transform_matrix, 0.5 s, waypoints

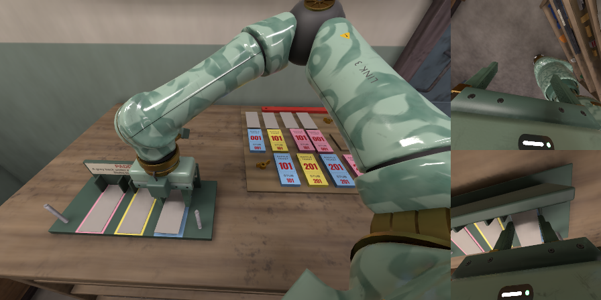R 444 -88 38, 0 0 -100, -64 -77 0, 49. L 320 404 58, 0 0 -100, 0 -100 0, 110. Base. Head -37 41. Camera 200 -50 385, 60 -45 -66, -60 -80 0
right matrix: 0.769 -0.639 0.002 0.444 -0.639 -0.769 0.004 -0.088 -0.001 -0.004 -1.000 0.038; gripper: 0.049
left matrix: 1.000 0.000 -0.003 0.320 0.000 -1.000 -0.002 0.404 -0.003 0.002 -1.000 0.058; gripper: 0.110
base: 0.000 0.000 0.000
head: -0.643 0.724

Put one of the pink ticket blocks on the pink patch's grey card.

right matrix: 0.769 -0.639 0.002 0.444 -0.639 -0.769 0.003 -0.089 -0.001 -0.003 -1.000 0.029; gripper: 0.062
left matrix: 1.000 0.000 -0.004 0.320 0.000 -1.000 -0.002 0.403 -0.004 0.002 -1.000 0.058
